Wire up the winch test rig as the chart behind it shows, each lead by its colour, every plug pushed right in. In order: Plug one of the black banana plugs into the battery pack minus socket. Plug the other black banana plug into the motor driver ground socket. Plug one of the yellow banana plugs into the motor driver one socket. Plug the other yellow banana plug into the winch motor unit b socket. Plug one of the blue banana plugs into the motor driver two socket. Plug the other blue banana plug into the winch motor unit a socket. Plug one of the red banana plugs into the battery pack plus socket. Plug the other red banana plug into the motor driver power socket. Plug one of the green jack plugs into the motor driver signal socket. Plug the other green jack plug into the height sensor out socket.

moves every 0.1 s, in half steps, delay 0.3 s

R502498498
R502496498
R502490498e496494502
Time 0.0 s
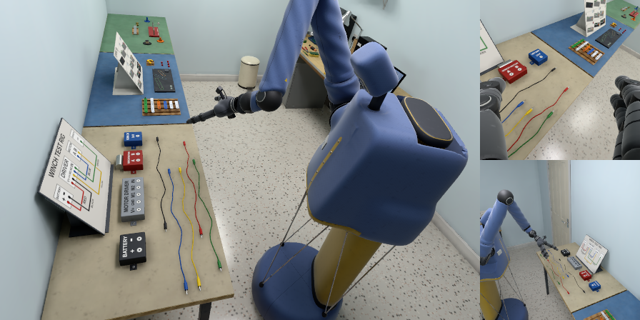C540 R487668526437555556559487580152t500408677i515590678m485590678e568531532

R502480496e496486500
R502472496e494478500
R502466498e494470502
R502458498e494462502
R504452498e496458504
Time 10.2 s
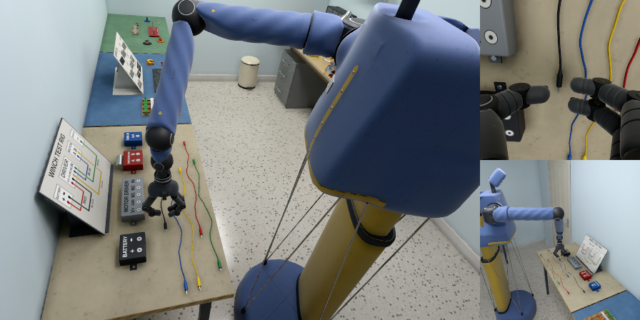C540 R459744440503600493596499526024t500475658i515522660m485522660e472587526

hold
hold
hold
hold
hold
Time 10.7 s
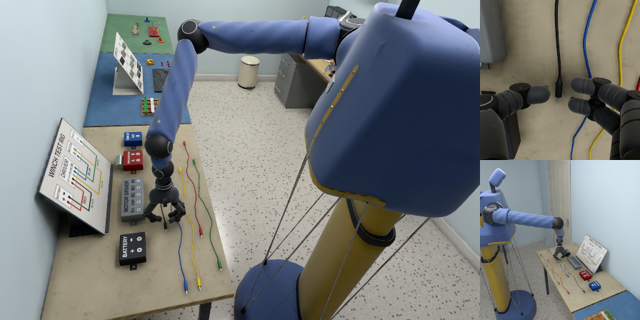C540 R459749440502600493596500527024t500476659i515522661m485522661e473593528

R502496498
hold
hold
hold
R502498496t500501499i500499499m500499499
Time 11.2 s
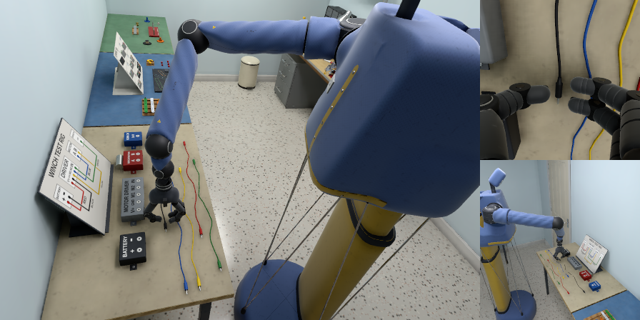C540 R459748440501600493596500527024t500476659i515522661m485522661e473593529

R502502496502500498500t500504498i500496498m500496498e502516500
R502506496t500502499i500498499m500498499e506530508
R502508498t500504499i500496499m500496499e509534511
R500508498t500507497i500494498m500494498e506526506
R502510498t500500501i500500501m500500501
R502510498t500498502
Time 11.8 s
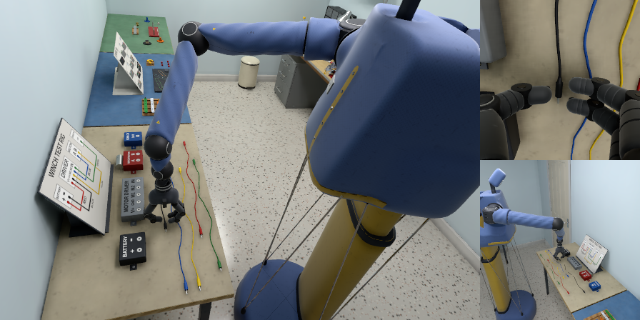C540 R459750440503600494596499527019t500478657i515520659m485520659e474598530

R502508498
R502508498
R502508498
R502510498
R502510498
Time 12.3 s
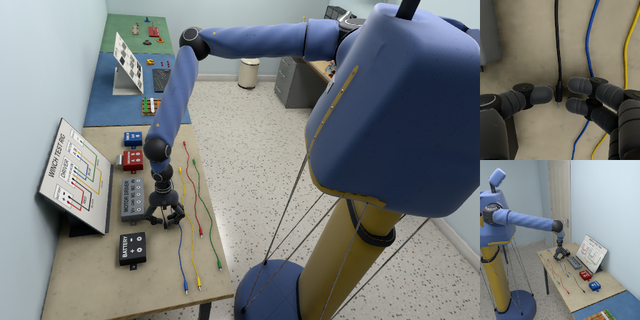C540 R459753440503600494596499527017t500479658i515519660m485519660e475601529

R502510498
R502510498
R502510498
R502496498
R502496498
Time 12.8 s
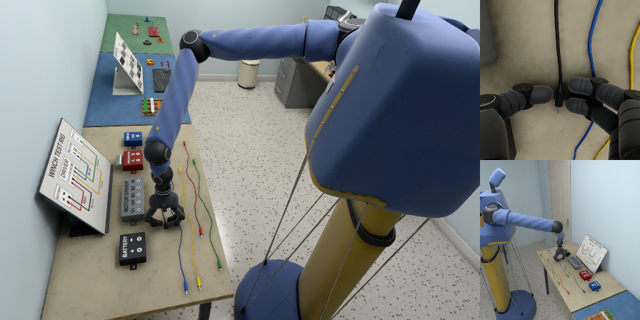C540 R459756440503600494596499527017t500479658i515519660m485519660e475603528

hold
hold
hold
hold
Rt500503500i500498500m500498500
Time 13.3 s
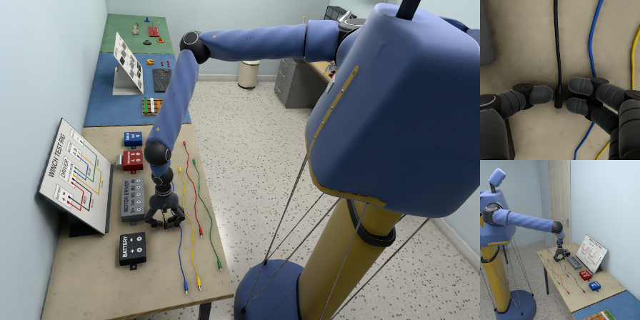C540 R459756439503600494596499527018t500479658i515519660m485519660e475603528

R500498500t500506500i500495500m500495500
R498498502498498502500
Rt500504500i500496500m500495500
Rt500503500i500496500m500495500
R502500498t500503500i500496500m500495500
R502502498t500498500i500496501m500501500
R502504498i500496501m500501500
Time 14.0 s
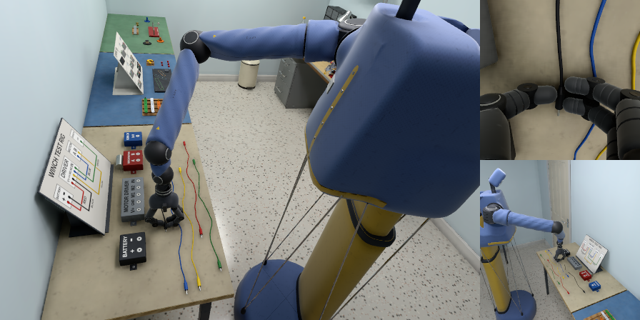C540 R459756440502600493596500528006t500485659i515514660m485514660e475603530

Ri500495501
Ri500495501
R500502498t500502499i500499500m500499499
Rt500508496i500496498m500494497
Rt500514492i500492495m500489494
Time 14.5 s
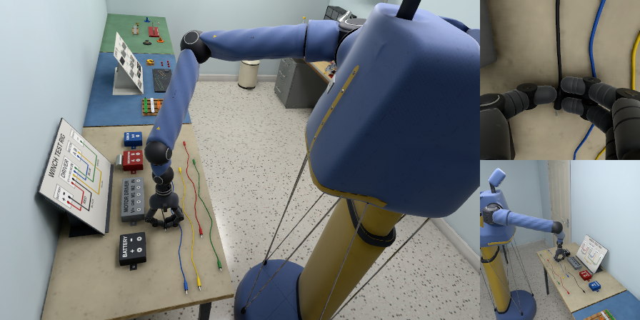C540 R459756440502600493596500528005t500484659i515509660m485513660e475603529

Rt500516491i500489494m500487493
hold
Ri500488494
Rm500487493
R502496498
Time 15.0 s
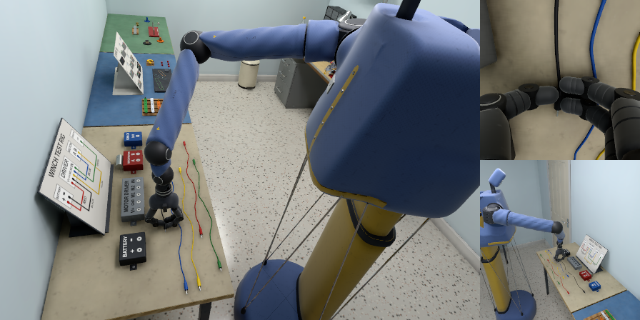C540 R459756440502600493596500527001t500487658i515508659m485511659e475603529

R502492498
R502484498t500513492i500490494m500489494
R502474498t500511494i500492496m500490496
R502468498
R502466498i500491495m500490495
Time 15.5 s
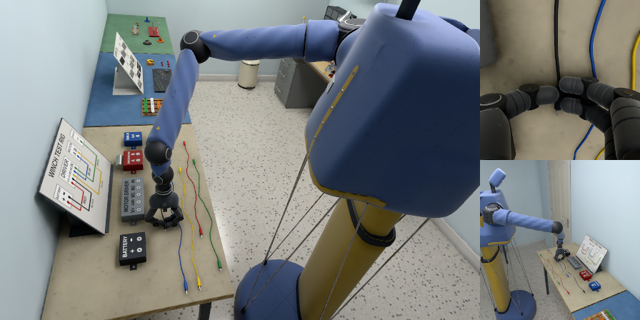C540 R459755440502600493596500528000t500487658i515508659m485511660e475602530

R500472500t500513492i500489494m500489494
R502484500t500515491i500488493m500487493
Rt500516490i500487492m500486492
hold
hold
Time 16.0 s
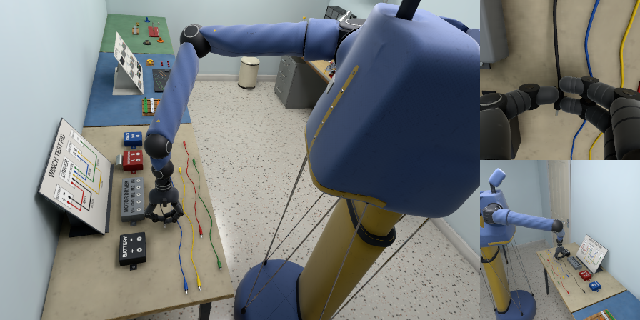C540 R459748440502600493596500527000t500487658i515508660m485511660e475598532

R500474498496504498500
R500454498490512495500
R498452502475532488500
R500464504463552478500e546534627
R499472508454564471500e565558644
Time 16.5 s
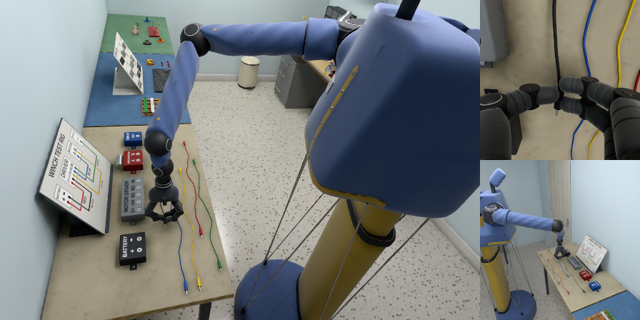C540 R459744440503599490597500524000t500487659i515508660m485511660e475596536

R498474504452566467500e579572639
R500476502454566463500e588584627
R500476500453568459500e593590610
R500478498455568455500e596592596
R502478498455566451500e600592584
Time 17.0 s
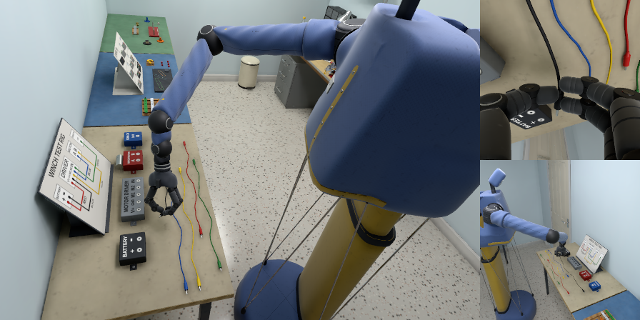C540 R459736440510587451593475475000t500487659i515508660m485511660e491610568

R502480498455566447500e603596570
R502482496454564445500e608600557
R502482494456562445500e605596543
R503484490457558447500e596584534
R505484488459556447500e592580524
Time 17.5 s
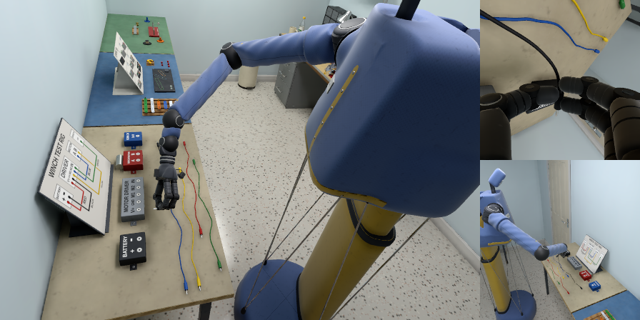C540 R459730438503558418546427450000t500487659i515508660m485511660e516633588

R505488486459554447500e595586514
R505488484457552447500
R505490482457550447500
R505492480457550447500
R505496478455550447500
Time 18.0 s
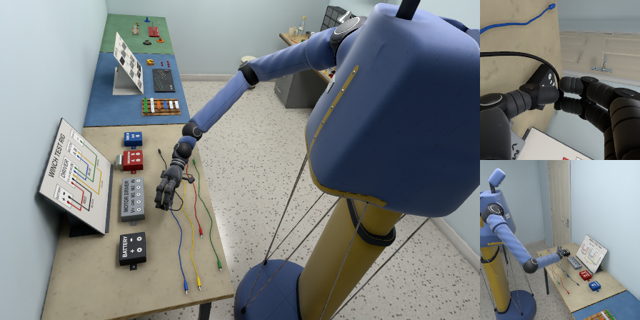C540 R458726434480529407483405474000t500487659i515508659m485511660e539653593

R503498478455550447500
R500498474451550449500e601590447
R498498474449552447500e602592433
R496502472447554447500e609598415
R494506474445556449500e612600397
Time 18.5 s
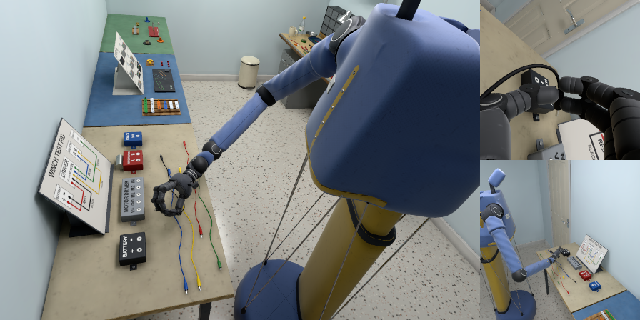C540 R458724429450510414439425526000t500487659i515507659m485511660e564676585

R492506472441558452500e612598373
R488508471439558456500e609592351
R472520464454546467500e571572353
R453534457473530480500e518548375
R445536461487516491500e484526409
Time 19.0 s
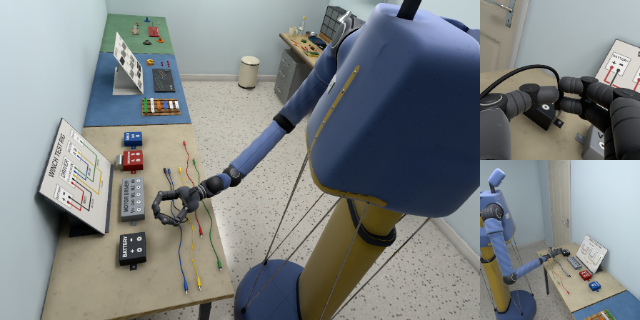C540 R454725423418503443443482580000t500487659i515507659m485511660e590700557

R454530471e476514439
R475518482e482506469
R493506490e491502489
Ri500488493e498500498
Rt500512492i500490495m500489494
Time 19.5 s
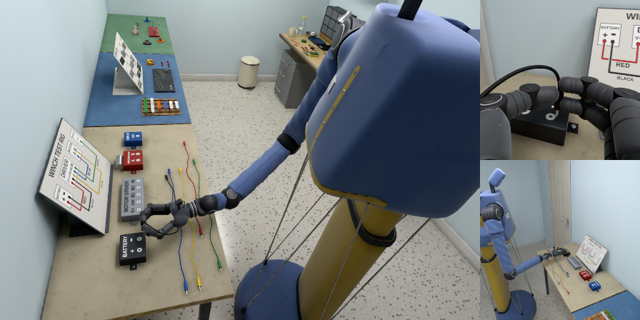C540 R442733416411504454454498589000t500487659i515507659m485511660e589707537

Rt500511493i500491496m500490495
hold
Rt500512493
R502498496
R502498496
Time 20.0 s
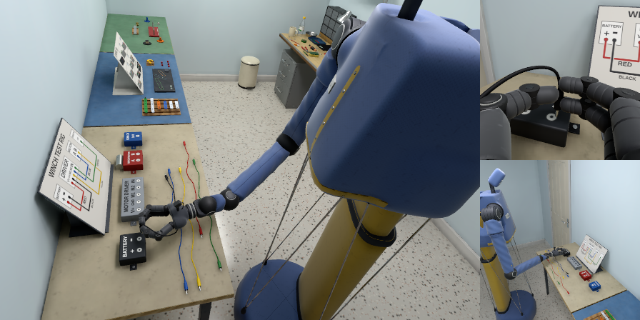C540 R442733416411504454454498589000t500487659i515508660m485511660e589707536

hold
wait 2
R500502494
R499504492500500502500
R499504490502500504500
R499506490
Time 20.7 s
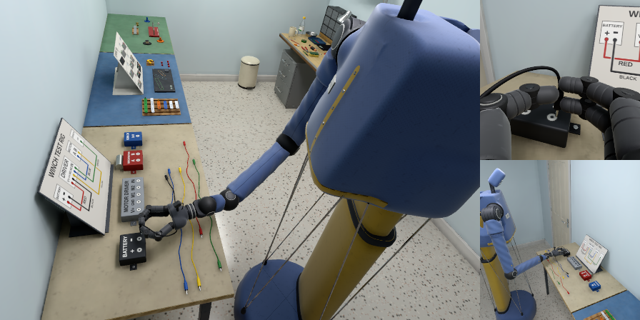C540 R442733415411504454454498589000t500487659i515508660m485511661e588707536

R497506490502500502500
R497506492502500504500
R499504492
R499504492
R498504494500502502500
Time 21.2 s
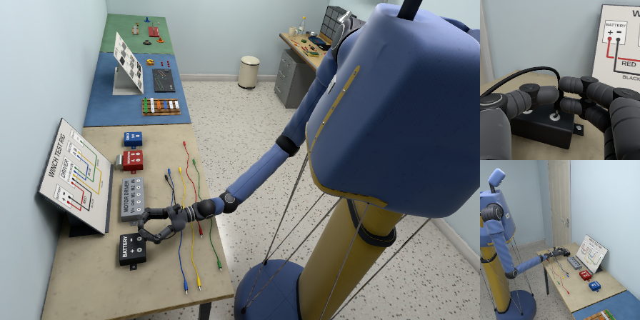C540 R441735413411503454454496589000t500487659i515508660m485511661e587707533

R498502496
R500502496500500500500
R500502496
R500502498
R502504498
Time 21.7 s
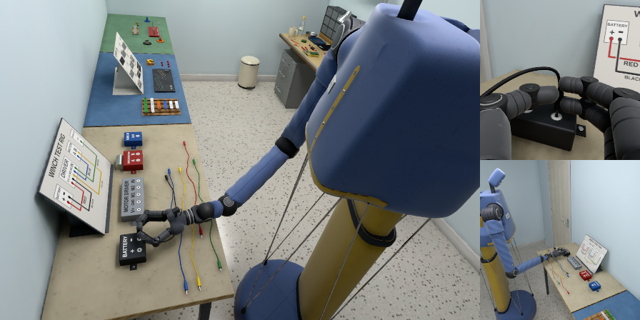C540 R441736412411501455455494589000t500487659i515508660m485511661e587708531

R502506498t500510493i500492495
Rt500508495i500494496m500492496
R502504498t500506497i500496498m500494498
Rt500504498i500497498m500496498
hold
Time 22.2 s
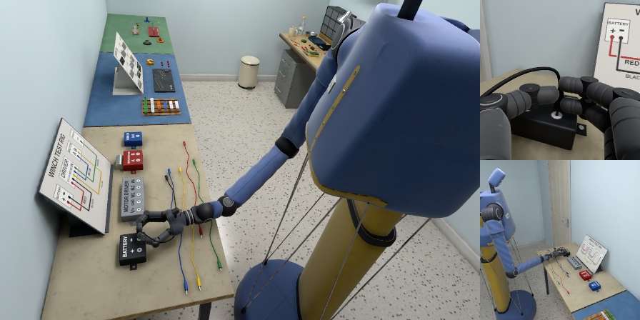C540 R440737412411502454454495589000t500487659i515508660m485511660e587708531

hold
R504502498
R506502500
hold
R506502502
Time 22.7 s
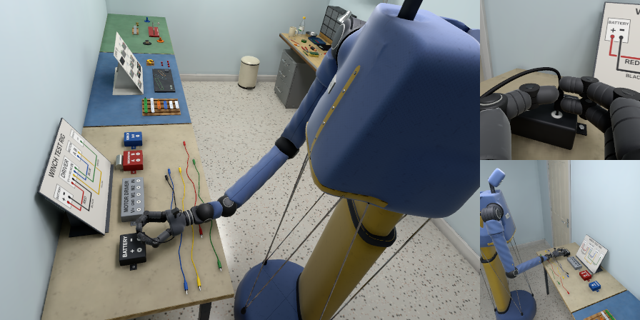C540 R440737412411502454454495589001t500487659i515508661m485512661e587708531

hold
hold
hold
hold
hold
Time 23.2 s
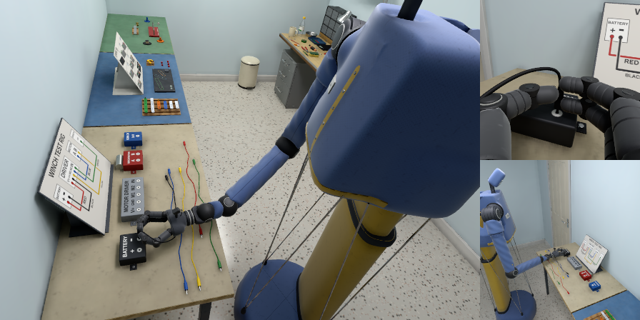C540 R441737412411502454454495589001t500487659i515508660m485512661e587708531

hold
hold
hold
hold
hold
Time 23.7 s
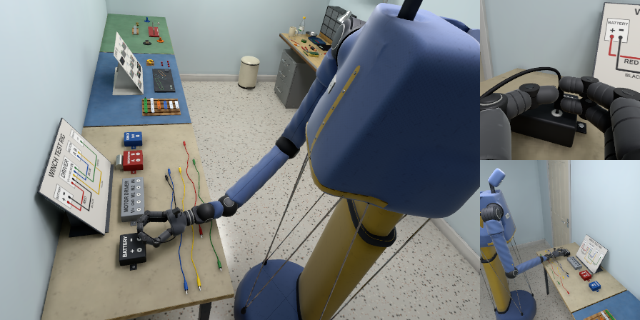C540 R441737412411502454454495589001t500487659i515508660m485512661e587708531

hold
hold
hold
hold
hold
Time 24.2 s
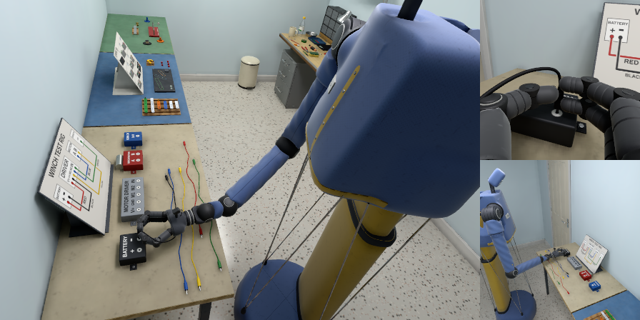C540 R441737412411502454454495589001t500487659i515508660m485512661e587708531

hold
hold
hold
hold
hold
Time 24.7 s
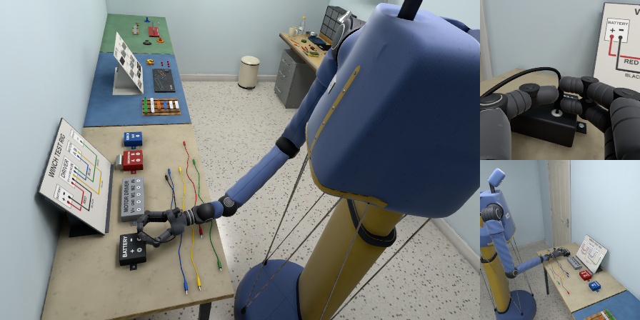C540 R441737412411502454454495589001t500487659i515508660m485512661e587708531

hold
hold
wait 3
R504504498
R504508498
R504514500
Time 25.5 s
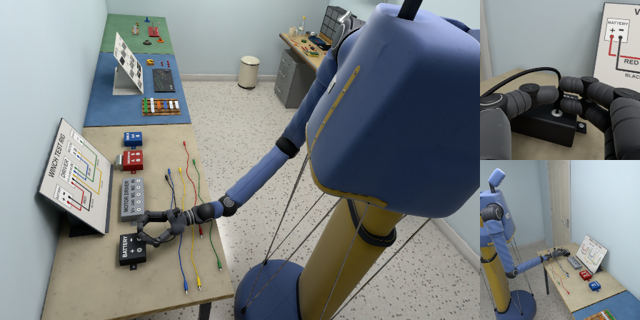C540 R441737412411502454454495589001t500487659i515508660m485512661e587708531

R502514500
R504514500
R504516498
R504520500
R504522500t500506496i500495497m500494497
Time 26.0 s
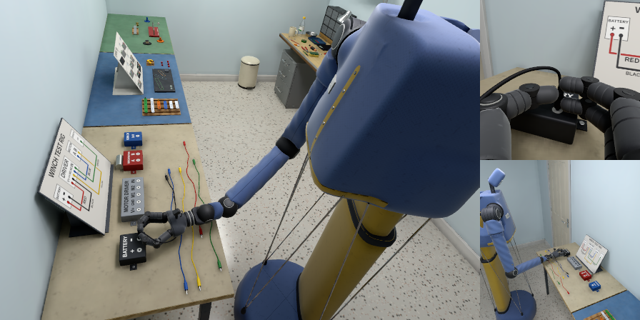C540 R441739412411501454454495589001t500486660i515509660m485512661e588708530

R504514500
R504512500
Rt500508496i500493497m500493497
hold
Rt500509494i500492496m500492496
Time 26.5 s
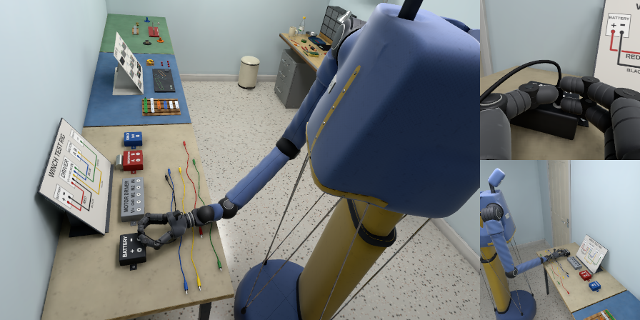C540 R441741412411501454454495589002t500486660i515509661m485512661e588708530

R504510500t500507495i500494496m500494496
R504504500t500502497i500500498m500499498
R502502498t500496499i500507499m500505499
R502500498t500494500i500509500m500507500
R502498498t500493500i500509500m500507500
R498496496t500497499i500504500m500507500
R496494494t500499499m500505500
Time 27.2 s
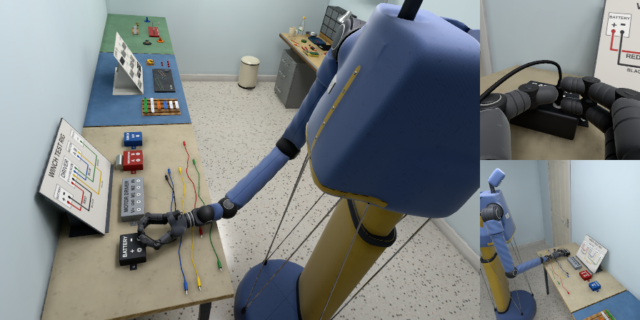C540 R441741412411502454454495589006t500484659i515513660m485513660e588708530

R494492492
R495494492m500499500
hold
Rm500498500
hold
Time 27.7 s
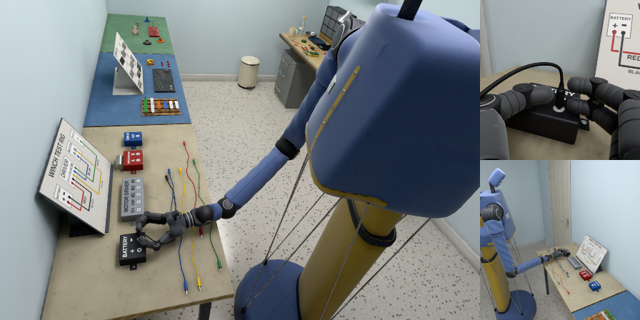C540 R440740411411502454454495589018t500480658i515518660m485521660e587708529

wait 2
R502496498t500504500i500496500m500496500
R500494498t500505500i500495500m500495500
R500494498i500495500m500495500
R500494498t500503500i500495500m500501500
Rt500498500i500495500
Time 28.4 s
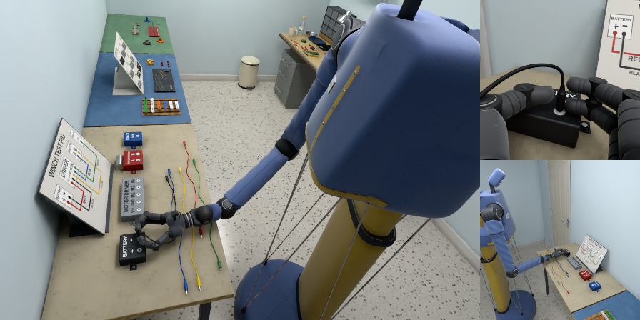C540 R440739411411502454454495589011t500483658i515516660m485516660e587708529

Rt500499500i500499500m500499500
Rt500505497i500496497m500494497
Rt500511494i500493495m500490495
Rt500509495i500493496m500492496
Rt500509495i500492496m500491496
